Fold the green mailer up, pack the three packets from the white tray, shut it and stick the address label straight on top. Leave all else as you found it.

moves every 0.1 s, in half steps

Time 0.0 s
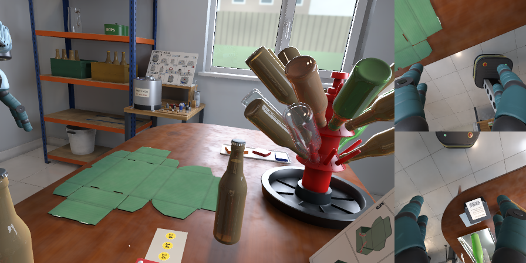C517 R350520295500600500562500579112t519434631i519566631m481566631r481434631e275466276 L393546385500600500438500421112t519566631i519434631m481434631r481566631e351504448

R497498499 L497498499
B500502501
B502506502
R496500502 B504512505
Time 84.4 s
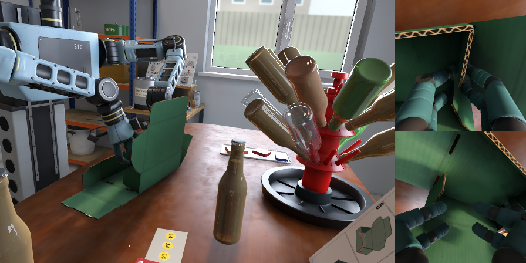C517 R461577427539591512486493599034t519475610i519525609m481525609r481476609e387504371 L476591464508600495555500584000t521506631i519492631m481490630r481506631e476498533

R439472457500438500500e411482463
R426492444496426497500e397494463
R419502436495420496500e391504469
R417506435495420496500
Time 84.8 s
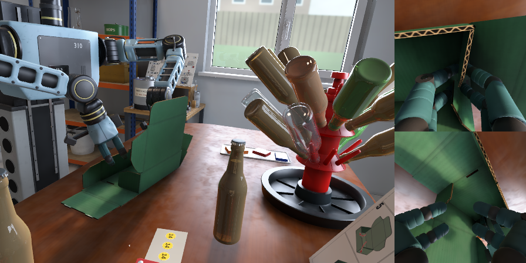C517 R449575418533591525449495586034t519475610i519525609m481525609r481475609e372502365 L476591464508600495555500584000t521506631i519492631m481490630r481506631e476497533

R417506435497418495500
R416508438497420495500
R417516444497424495500
R419536465497442495500
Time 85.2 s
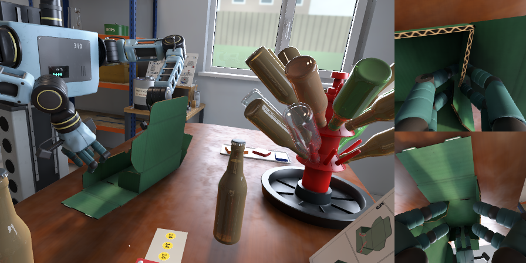C517 R435576409523590536417499556034t519475610i519525609m481525609r481475609e356505363 L476591464508600495555500584000t521506631i519492631m481490630r481506631e476498533

R426554489499462498500
R449548502498480501500
hold
R491510505
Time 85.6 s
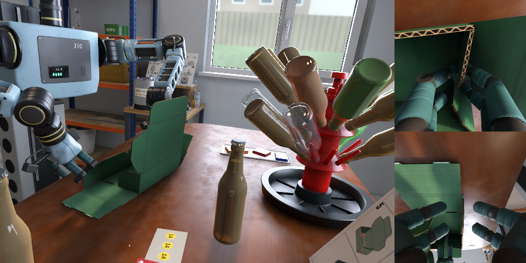C517 R427583408519591538411500545034t519475610i519525609m481525609r481475609e349507363 L476591464508600495555500584000t521506631i519492631m481490630r481506631e476498533

hold
R499500503500500500500
hold
R501500502
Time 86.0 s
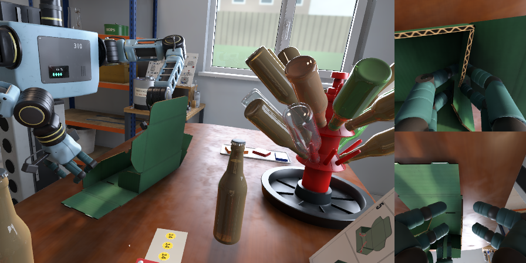C517 R427583408519591538411500545034t519475610i519525609m481525609r481475609e349507363 L476591464508600495555500584000t521506631i519492631m481490630r481506631e476498533

R501514506
R501536515
R506546529
R516534544
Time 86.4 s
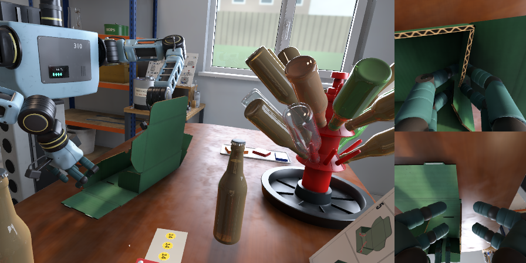C517 R427588411519591538411500545034t519475610i519525609m481525609r481475609e351509363 L476591464508600495555500584000t521506631i519492631m481490630r481506631e476498533

R530516536e554498499
R545504517
R554500495
R560498485
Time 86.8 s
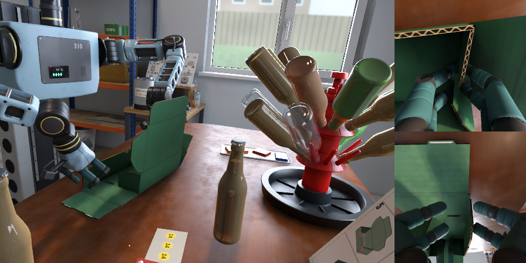C517 R434589413519591538411500545034t519475610i519525609m481525609r481475609e360508363 L476591464508600495555500584000t521506631i519492631m481490630r481506631e476498533

R562498488
R563498499
R563498512
R559498528500500500500
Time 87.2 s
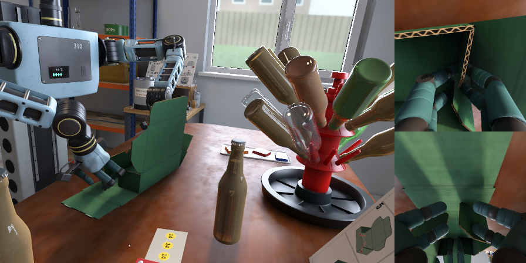C517 R444589413519591538411500545034t519475610i519525609m481526610r481475609e368509364 L476591464508600495555500584000t521506631i519492631m481490630r481506631e476498533

R550500539503498505500
R539502549506494511500
R525506557507492517500m500499500
R513508563507492517500
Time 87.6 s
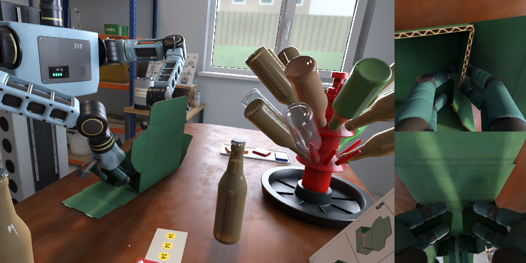C517 R450590420512590541410493542034t519475610i519525609m481525609r481475609e379510367 L476591464508600495555500584000t521506631i519492631m481490630r481506631e476498533

R504508555507494514500
R500506538r500500501
R492498506502498504500
R480488470
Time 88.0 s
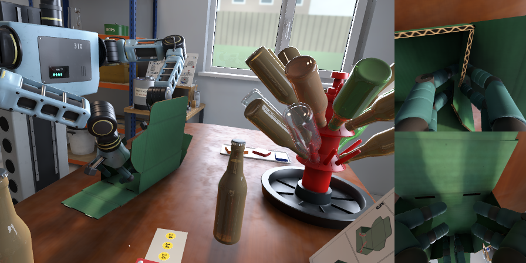C517 R449590425507590544409487540034t519475610i519525609m481524609r481475610e384511369 L476591464508600495555500584000t521506631i519492631m481490630r481506631e476498533

R469478440m500501500
R460472424e435478475
R467470427503516505500e437478479
R478470441508542516500e444484484
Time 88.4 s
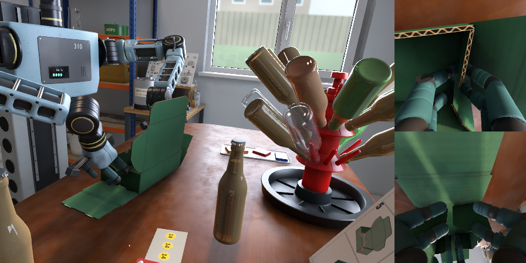C517 R444586414508589544411486543034t519475610i519525609m481525609r481475610e374509365 L476591464508600495555500584000t521506631i519492631m481490630r481506631e476498533

R489470454516568526500e453490488
R496468462518582531500
R498468465519588533500
R499468467519590533500
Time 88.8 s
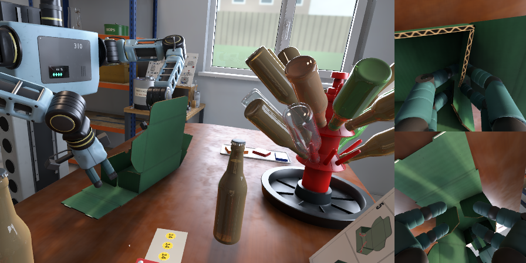C517 R443580407514587548442468575034t519475610i519525609m481525609r481475610e366507364 L476591464508600495555500584000t521506631i519492631m481490630r481506631e476498533

R500468466518590531500
R500468466518590531500
R499470464519590533500
R498472465521590532500
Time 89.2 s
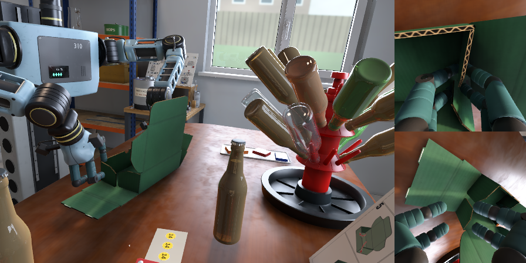C517 R443575401524585547492453588034t519475610i519525609m481525609r481475610e359505363 L476591464508600495555500584000t521506631i519492631m481490630r481506631e476498533

R497480463521590532500
R496488462518590531500
R491514457517580529500
R487550453514564522500e481508499
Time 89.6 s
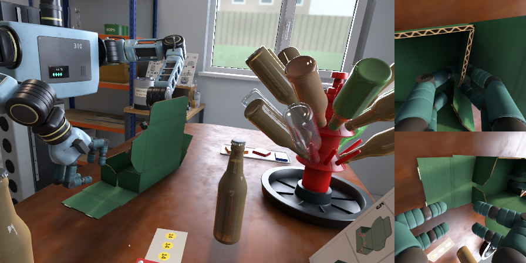C517 R442574396531584544536447577034t519475610i519525609m481525609r481475610e353505363 L476591464508600495555500584000t521506631i519492631m481490630r481506631e476498533

R485578454510544515500e495512498
R484588461
R488574472
R492546484
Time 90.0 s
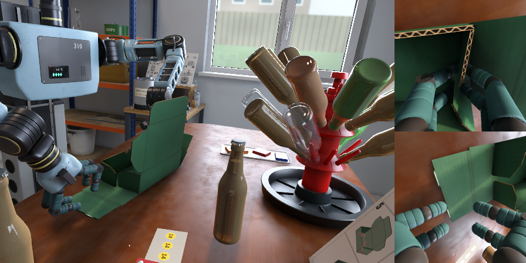C517 R439587388533584542553446566034t519475610i519525609m481525609r481475610e352507363 L476591464508600495555500584000t521506631i519492631m481490630r481506631e476498533

hold
hold
hold
hold
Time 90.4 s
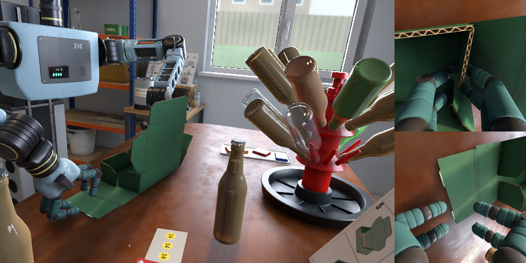C517 R439589388534585541553447566034t519475610i519525609m481525609r481475610e352508363 L476591464508600495555500584000t521506631i519492631m481490630r481506631e476498533

R504522507
R504542512
R504542512
hold
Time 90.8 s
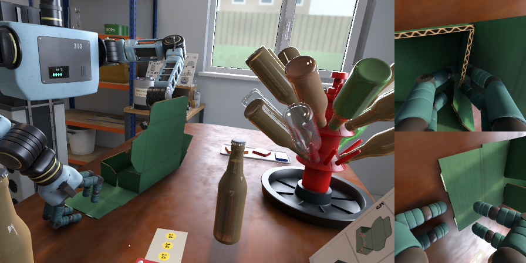C517 R440594389534585541553447566034t519475609i519525609m481525609r481475610e355509363 L476591464508600495555500584000t521506631i519492631m481490630r481506631e476498533

R504508512
R507504519r500499500
R510504524
R513504525
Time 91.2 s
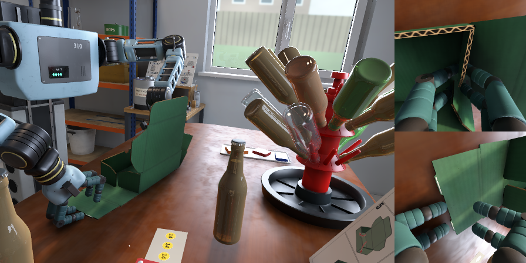C517 R440594391534585541553447566033t519476609i519525609m481525609r481476609e356509363 L476591464508600495555500584000t521506631i519492631m481490630r481506631e476498533

R510502520
R507502514501500502500r500498501
R507502514505500504500t500499501
R507502514507502510500t500499501
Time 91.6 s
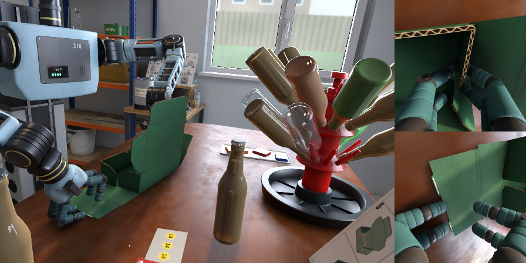C517 R441594391531585542554448566034t519475610i519525609m481525609r481475609e358509363 L476591464508600496555499584000t521506632i519493631m481490630r481506631e476498533

R506500512509502513500
R506500512512502514500
R506500512512502514500t500501500
R506498512513502516500
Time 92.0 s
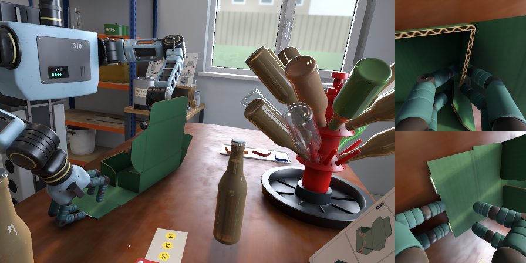C517 R441594391525585546558449564036t519473612i519525609m481525609r481476609e361509363 L476591464508600496555499584000t521506632i519493631m481490630r481506631e476498533

R509496513517502525500t500503499i500497499m500497499r500503500
R509494513522502534500t500505498i500495498m500495498r500505499
R512492514527500540500r500505498
R512490514527498543500
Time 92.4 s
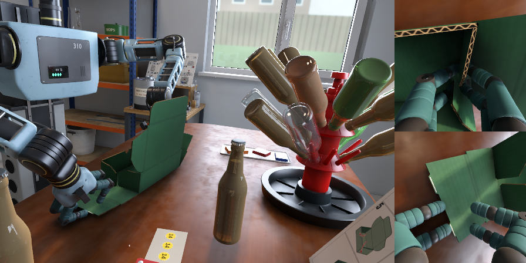C517 R441593392509582556566453558032t519473611i519521608m481521608r481480607e368511364 L476591465508600496555499584000t522507632i519493631m481490630r481506631e476498533

R508492516518482531500t500504498
R503494519507462519500r500500501
R499496519502446508500r500501500
R498498522498438505500t500499500i500505502m500505502r500497503
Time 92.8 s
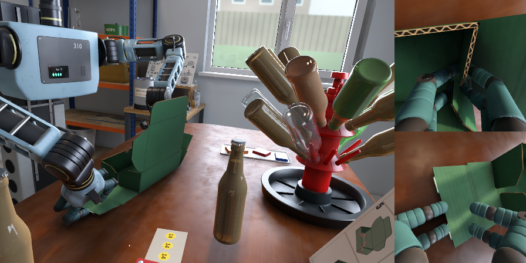C517 R441592393488580559559458569027t519476610i519520607m481520607r481476608e379512367 L476591465509600496555499584000t522507632i519493631m481490630r481506631e476497533

R497500524497436504500
R499500528496434502500
R499500532496432502500e562498533
R496500531497434499500e549492529 Lt494494496i500498499r500497497
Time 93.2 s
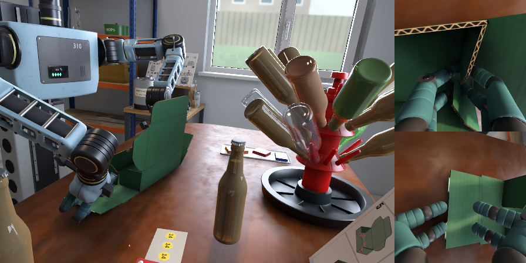C517 R439592395469581549533461586033t519475610i519524609m481525609r481472612e388512371 L476591465509600497555498584000t523509632i519493632m481490630r481508631e476497533

R490496521498452479500 Lt492490492i500496498r500496496
R485492510501472454500r500503497 Lt492487490i500495499
R487488509504488435500r500504496 Lt494483488i500494500r500489494
R494482514506502429500r500505496 Lt496482490i500492504r500483492
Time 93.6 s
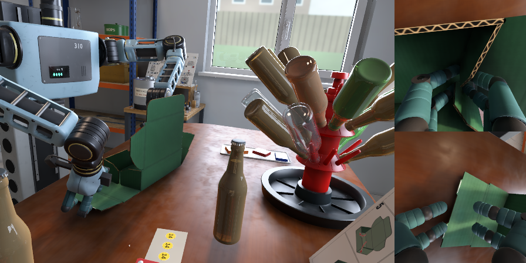C517 R437591396482588544510457590033t519475610i519525609m481525609r481473611e382509368 L476592465509600496555499584000t513503625i519493627m481491630r481510630e476498533

R509476531505524445500r500505496 Lt498483491i500498503
R527470547506546463500
R535466554508562480500r500504497 Li500506501r500490498
R537464553511566490500 Li500508501r500488498
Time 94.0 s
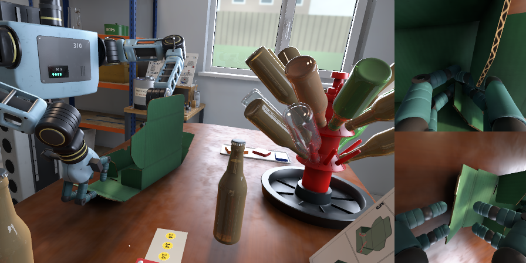C517 R441586400512588545523453585033t519475610i519525609m481525609r481478606e366507364 L476592465509600496554499584000t511497623i519494627m481491630r481511631e476498533

R533456550512554494500 Lr500487497
R531448547513536495500r500499503 Lr500487496
R528438544515518494500r500499502 Li500508500r500487495
R528436549515508494500r500499502 Li500508500
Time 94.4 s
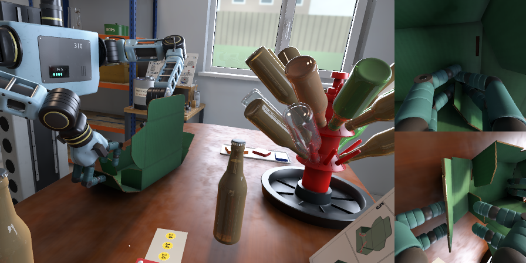C517 R446577408524584548538446575033t519475610i519525609m481525609r481476608e364505363 L476592465509600495554499584000t511498624i519494629m481490630r481511632e476498533

R529442555512502496500e520482503
R531446563r500500501e532478506
R533454568r500500501e546476510
R533464568r500500501e546478510
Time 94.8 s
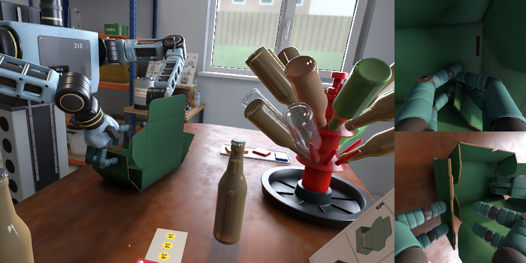C517 R451569418526582551538443573034t519475610i519525609m481525609r481475610e368502364 L476592465508600495554499584000t510498624i519495629m481490630r481511632e476498533

R524478551t500500499
R515488528
hold
hold
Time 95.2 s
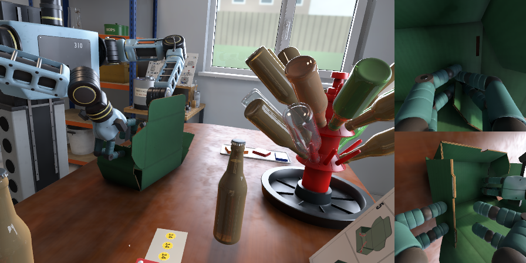C517 R454567423526582551537443573034t519475609i519525609m481525609r481475610e373500365 L476592465508600495554499584000t510498624i519495629m481490630r481511632e476497533

hold
hold
hold
R500502500r500501499
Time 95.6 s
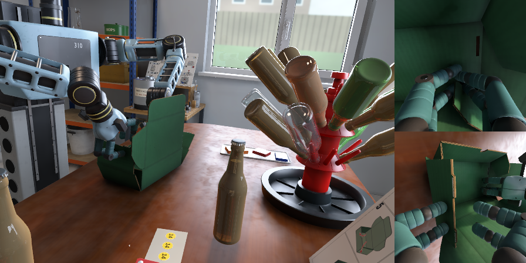C517 R454567423526582551537443573033t519475609i519525609m481525609r481475610e373500365 L476592465508600495554499584000t510498624i519495629m481490630r481511632e476497533

R499502498
hold
hold
hold
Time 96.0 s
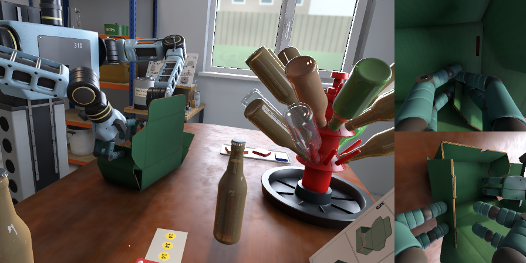C517 R454567423526582551537443573033t519475609i519525609m481525609r481475610e372500365 L476592465508600495554499584000t510498624i519495629m481490630r481511632e476497533

R499488498480500510500t500497503i500503503m500503503r500497502
R497476495460500519500t500485514i500515514m500515514r500484515
R498464492442498528500t500486514i500515514r500481516
R499460489435500531500r500481515
